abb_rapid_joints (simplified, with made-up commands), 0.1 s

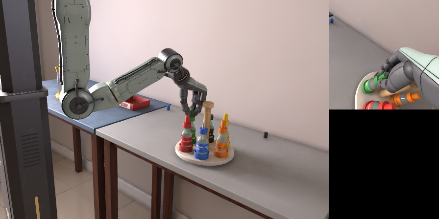R joints 13 -8 126 12 -78 -17, 506 -39 152, 7 0 -100, 99 9 7, 10, tips 20 41 148, 30 71 150, 8 69 150, -13 52 68. Torso joints 744. Base. Camera -277 -937 561, 56 77 -32, 82 -58 4
MoveAbsJ [13.3,-8.4,125.6,11.7,-78.0,-16.7], v10, fine, tool0;
g_MoveTo 10.0;
Set_thumb [20.2,40.9,148.3];
Set_index [30.5,70.6,150.3];
Set_middle [8.3,69.4,149.7];
Set_ring [-13.3,51.9,67.9];
Set_torso [744.5];
Set_base [0.0,0.0,0.0];

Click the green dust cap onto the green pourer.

g_MoveTo 26.0;
Set_thumb [19.2,33.0,148.3];
Set_index [30.5,78.8,149.3];
Set_middle [8.3,78.8,149.7];
Set_ring [-13.3,49.4,74.5];
